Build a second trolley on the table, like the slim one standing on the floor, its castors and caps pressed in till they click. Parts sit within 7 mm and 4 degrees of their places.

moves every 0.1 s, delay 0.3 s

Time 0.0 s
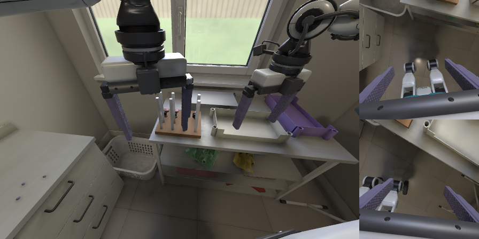C541 R564569322500600500597500523128e614492267 L487557301500600500597500523128e419500271 E487541

hold
E491499
E468497
E435495
E403492
E378490
E366488
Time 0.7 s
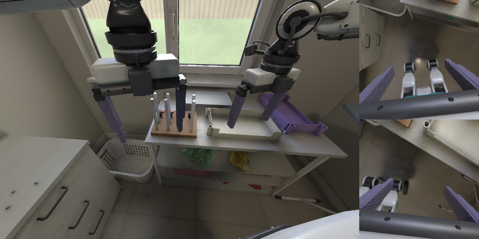C541 R556570327500600500595500530128e610492275 L481557300500600500595500530128e416500265 E482540

E367489
E382490
E410492
E446495
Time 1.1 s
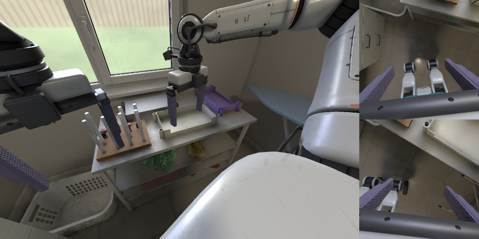C538 R499571341500600500568500573128e572493323 L447558281500600500568500573128e408501218 E453538

hold
hold
hold
hold
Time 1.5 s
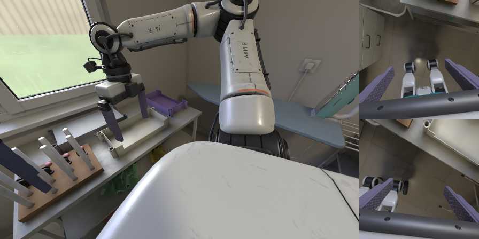C536 R458571332500600500537500593128e531494343 L431559257500600500536500593128e417502184 E431536

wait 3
R500495500e500495500 L500495500e500495500
R500487500e500487500 L500487500e500487500
R500480500e500481500 L500480500e500480500
R500475500e500478499 L500476500e501478500
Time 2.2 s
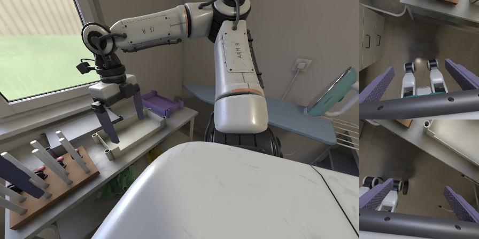C536 R456571332500600500535500594128e529494343 L431559256500600500535500594128e418502183 E430536

R500476500e500479499 L500476500e501478500
R500478500e500480500 L500478500e500480500
R500480500e500480500 L500480500e500480500
R500483500e500480500 L500483500e499481500
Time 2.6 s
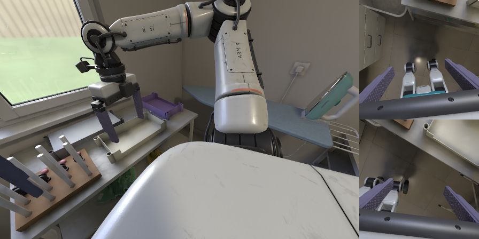C536 R456570332500600500535500594128e529494343 L430558256500600500535500594128e418501183 E430536

R500490500e499484501 L500489500e498485500
R500497500
hold
L500500500
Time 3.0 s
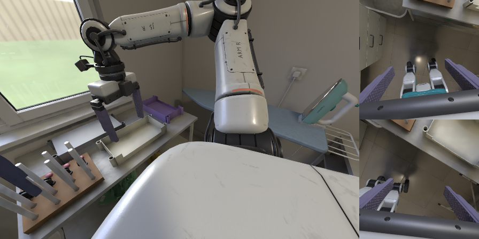C536 R456570332500600500535500594128e530494343 L430558256500600500535500594128e418501183 E430536

hold
hold
E504500
E516500
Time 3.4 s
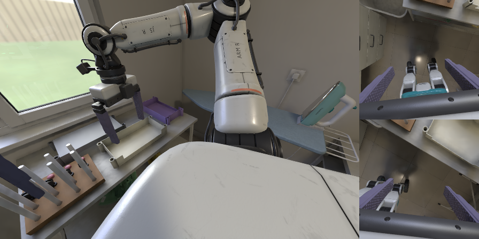C536 R456572332500600500535500594128e529494343 L431559256500600500535500594128e418502183 E430536

E537499
E562497
E587496
E611495
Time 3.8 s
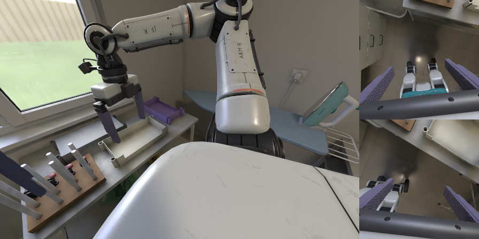C536 R458571332500600500537500593128e532494342 L431559257500600500537500593128e417502184 E431536

E632495
E649494
E662493
E672493
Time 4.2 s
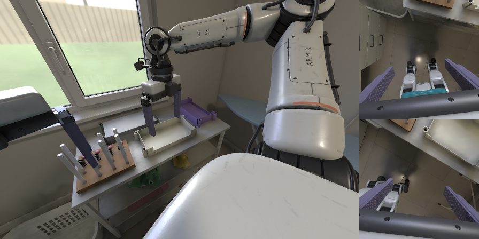C535 R495572340500600500565500576128e568494325 L445559278500600500565500576128e408502214 E450535

E677492
E677492
E672493
E664493
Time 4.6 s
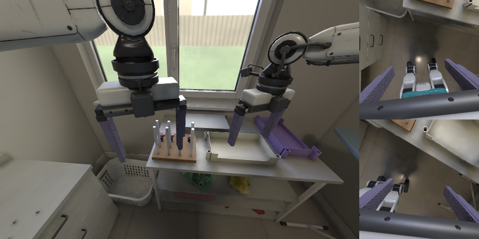C534 R569572317500600500599500517128e616495260 L491560301500600500599500517128e421503275 E490533

E651494
E634494
E614495
E591496
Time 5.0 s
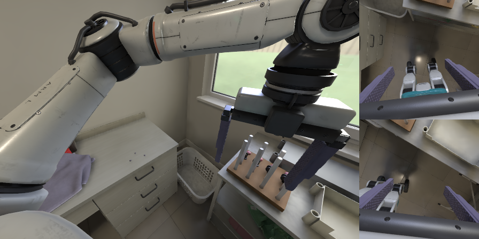C532 R613573244500600500583500444128e607496170 L545561286500600500583500444128e477504315 E534532

E565497
E538499
hold
hold
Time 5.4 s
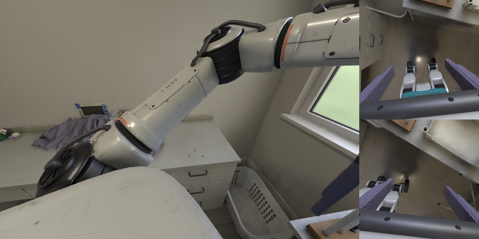C531 R606574183500600500543500410128e563497123 L570561254500600500543500410128e526504315 E564530

hold
hold
hold
hold
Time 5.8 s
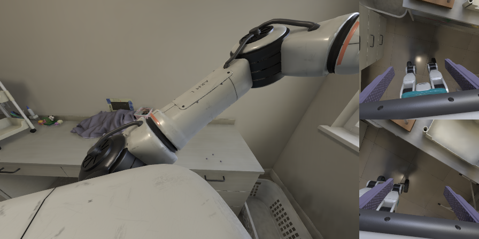C530 R600574170500600500530500405128e549497115 L573562245500600500530500405128e538504310 E572530

hold
E491499
E473499
E449499
E423499
E399499
E376498
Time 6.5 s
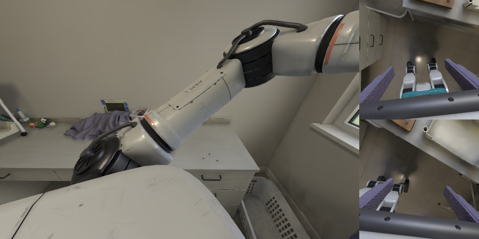C530 R603574176500600500536500407128e556497119 L572562249500600500536500407128e532504312 E568530

E357498
E342498
E331498
E325497
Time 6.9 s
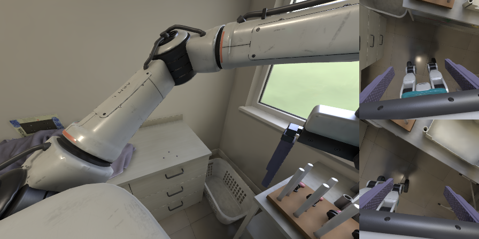C530 R614574226500600500573500432128e597497154 L554562278500600500573500432128e491505318 E543530

E324497
E328497
E336498
E348498
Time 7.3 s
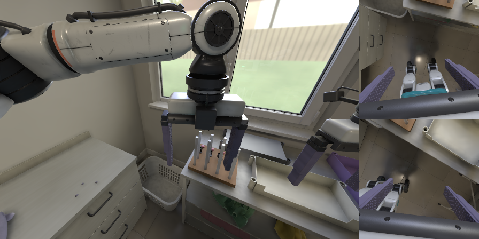C529 R584574303500600500600500499128e620497238 L505562301500600500600500499128e431505288 E500529

E365498
E386498
E410499
E436499
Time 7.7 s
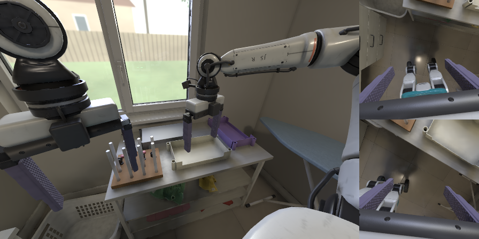C529 R513575339500600500576500565128e583497313 L454562285500600500576500565128e407505227 E459528

E463500
hold
hold
hold
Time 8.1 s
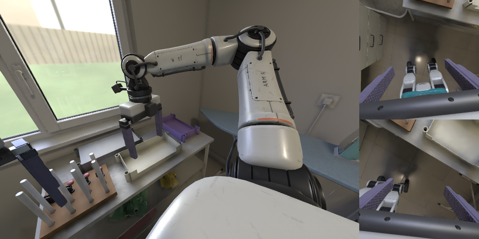C528 R469575335500600500546500589128e544497338 L435562264500600500546500589128e413505192 E437528

hold
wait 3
B500500497
B500500492
B500500486
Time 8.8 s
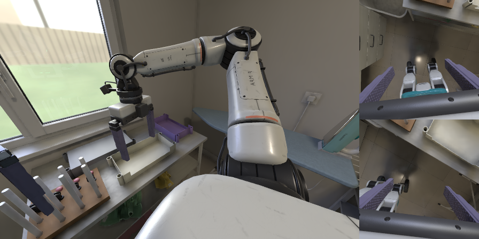C528 R465575334500600500543500590128e539497339 L433562261500600500543500590128e415505189 E435528

B500500481
B500500476
B500500470
R501500500 B500500464
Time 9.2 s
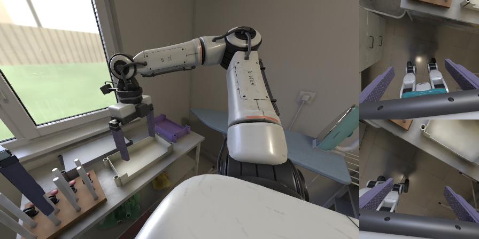C528 R465575334500600500543500590128e538497339 L433562261500600500543500590128e415505188 E435528

R501500501 L501500501 B500500459
B500500455
B500500451
B500500446
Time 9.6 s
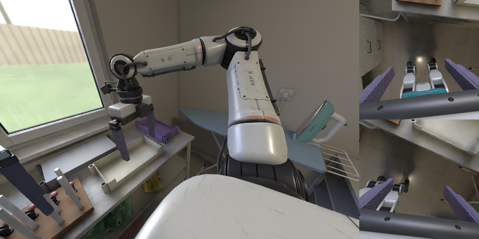C528 R465575334500600500543500590128e538498340 L433562261500600500543500590128e415505188 E435528

R501500500 B500500441
B500500437
B500500434
B500500431
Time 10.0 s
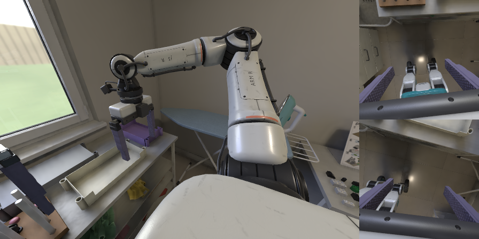C528 R465575334500600500543500590128e537498340 L434562261500600500543500590128e416505187 E435528

B500500428
B500500425
B500500422
B500500420
